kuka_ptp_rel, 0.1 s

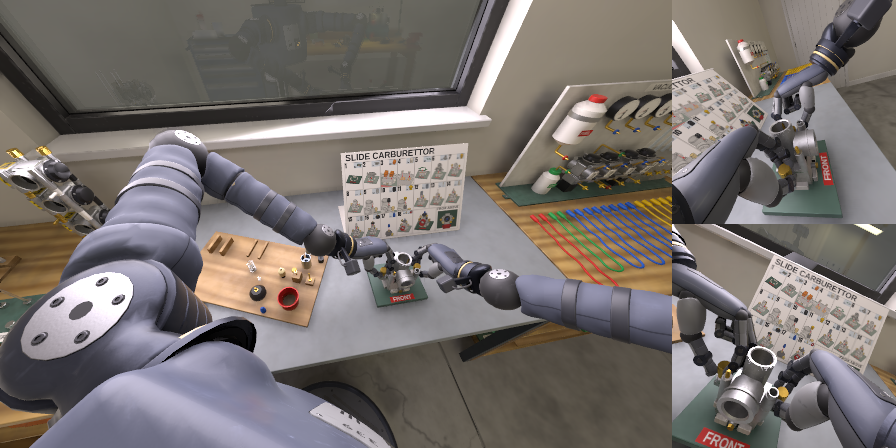R joints 94 26 -129 103 0 -19 118, 515 25 85, 1 36 -93, 76 60 24, 12, tips 15 34 124, 24 61 125, 6 61 125, -10 42 56, -22 41 51. L joints 89 54 -128 122 -8 -25 114, 452 102 86, 5 -41 -91, -87 42 -24, 11, tips 15 -34 124, 23 -57 124, 6 -62 125, -10 -42 56, -22 -41 51. Torso joints 720. Base. Head 32 48. Camera 116 42 630, 56 36 -74, 54 -84 0

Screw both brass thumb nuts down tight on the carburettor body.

R: PTP_REL {A1 -0.68, A2 -0.19, A3 0.70, A4 -4.27, A5 -2.38, A6 9.41, A7 -2.24}
R: GRIP(15.0)
R: SET_thumb({thumb_x 0.2, thumb_y -1.7, thumb_z 0.5})
R: SET_index({index_x -0.4, index_y 1.4, index_z 0.1})
R: SET_middle({middle_x 0.4, middle_y 1.7, middle_z 0.1})
L: PTP_REL {A1 -4.90, A2 -0.50, A3 4.42, A4 2.47, A5 1.75, A6 -10.26, A7 0.40}
L: GRIP(13.1)
L: SET_thumb({thumb_x 0.2, thumb_y 1.4, thumb_z 0.1})
L: SET_index({index_x 0.1, index_y -2.1, index_z 0.3})
L: SET_middle({middle_x 0.0, middle_y -2.1, middle_z 0.1})
SET_torso({t1 1.5})
